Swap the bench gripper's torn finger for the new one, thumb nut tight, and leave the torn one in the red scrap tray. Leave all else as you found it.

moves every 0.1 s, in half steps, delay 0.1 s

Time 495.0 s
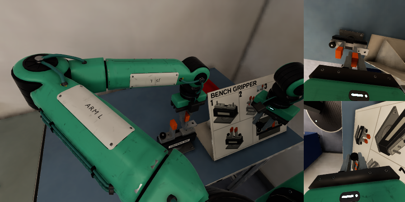C544 R599618336507600505441500581024e684535323 L531621346501600498594500535016e446550314

L503516499
L501516498
L502514496
L502510496
L502508496
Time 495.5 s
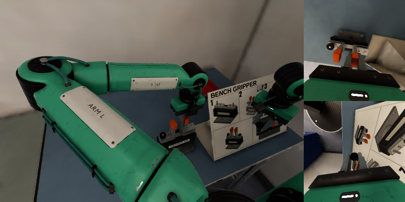C544 R599618336507600505441500581024e684535323 L531626346501600498594500535016e446551315

L502506496
L501504498
L501502498
hold
hold
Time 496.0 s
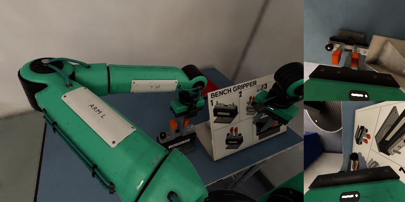C544 R599618336507600505441500581024e684535323 L531627346501600498594500535016e446552315

L504500497500500500514
hold
hold
hold
L502482496
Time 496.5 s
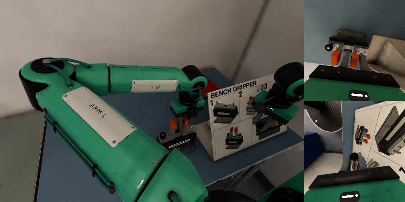C544 R599618336507600505441500581024e684535323 L532628346501600498594500535030e446552315

L501452498
L496426498
L486412497e490468477
R485498490 L463426497500498500500
R456500481500496500500 L430458495500496500500
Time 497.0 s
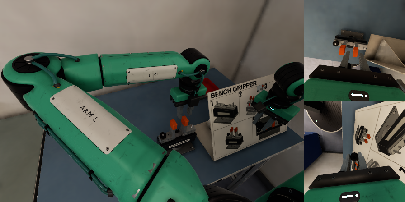C544 R598618336506600505441500581024e682535323 L528610346501600499593500536030e442547309

R426500473500492500500 L405484496500494500500
R408500465500490500500 L397494498
R401500461500490500500 L400496497499496502500
R403500461502490501500e399502517 L403496496499494502500
R406500464501490503500e404502511 L404494497
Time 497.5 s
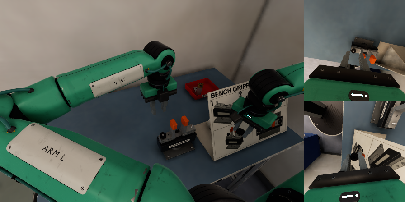C544 R574618328507600506434500575024e659536330 L500608346501600498592499540030e429558286

R403502470499488502500 L405494496499496502500
R402506489500484500500 L411494497500496500500
R408508520502480501500 L424496499502496501500
R425508553501480503500 L451498499
R449510580501480503500 L483498498
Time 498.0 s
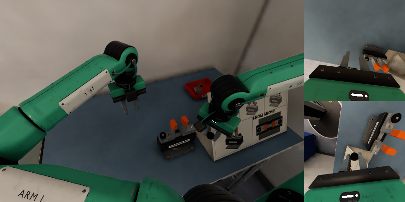C544 R548620330506600506423501564024e635541331 L478607346502600499590499543030e425566271

R470514588502480501500
R478516581502480501500
R484522557502482501500
R492530528502486501500
R502526510502492501500
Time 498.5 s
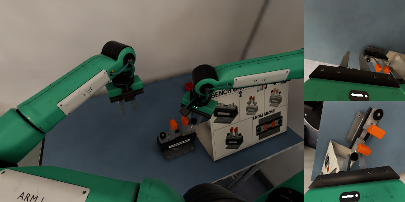C544 R541626348505600507413500550024e629549332 L478607346501600498590500543030e425566271

R504512500
hold
hold
hold
R503498499494500503500
R503496499487500507500 L501498498
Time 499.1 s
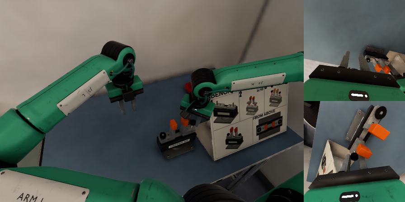C544 R542628348504600507413500549024e630551332 L478607346501600499590500543030e425566271

R503496499490500506500
hold
hold
hold
R501504498
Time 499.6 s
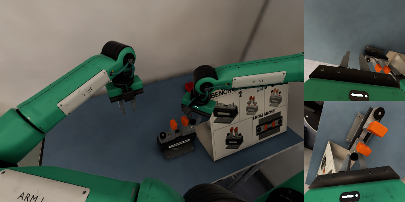C544 R542628348501600501413500549024e631553333 L478607346501600498590500543030e425566271

R501508498
R502510496
R502510496
R502510496
R501512498
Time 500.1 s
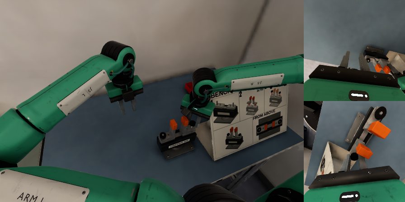C544 R542630348501600501413500549024e631554333 L478607346501600498590500543030e425566271

R501518498
R501522498
R501524498
hold
hold
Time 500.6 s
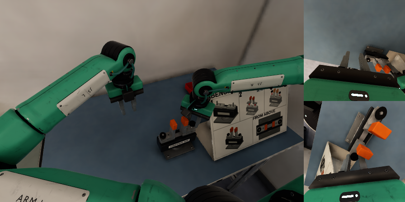C544 R541631348501600502413500549024e630555333 L478607345501600499590500543030e425566271

hold
R503498499
R503480499
R503476499
hold
